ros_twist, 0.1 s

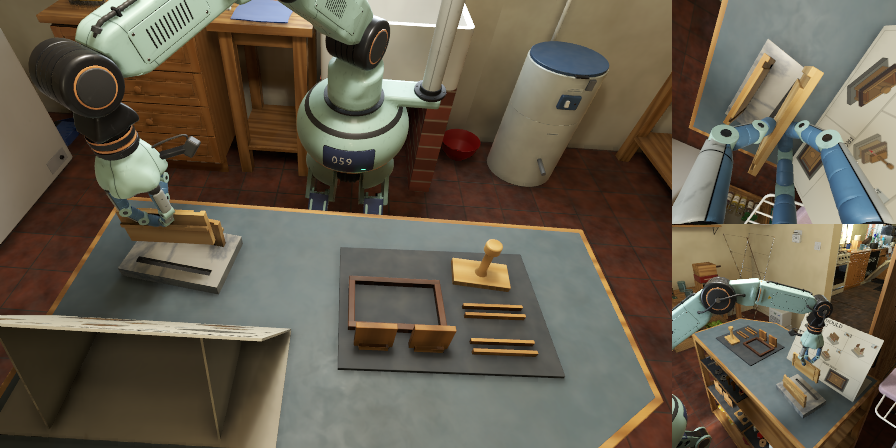R 516 -291 171, -8 5 -100, 100 0 -8, 6, tips 0 -19 147, 6 4 146, -5 4 147. Base. Camera 944 25 655, -68 -4 -73, -9 100 3

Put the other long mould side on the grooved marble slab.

twist: {linear: {x: -0.008, y: -0.042, z: -0.150}, angular: {x: -0.03, y: 0.04, z: -0.24}}
gripper: {position: 0.004}
thumb: {thumb_x: 0.000, thumb_y: 0.000, thumb_z: 0.000}
index: {index_x: 0.000, index_y: 0.000, index_z: 0.000}
middle: {middle_x: 0.000, middle_y: 0.000, middle_z: 0.000}
cmd_vel: {linear: {x: 0.000, y: 0.000}, angular: {z: 0.00}}
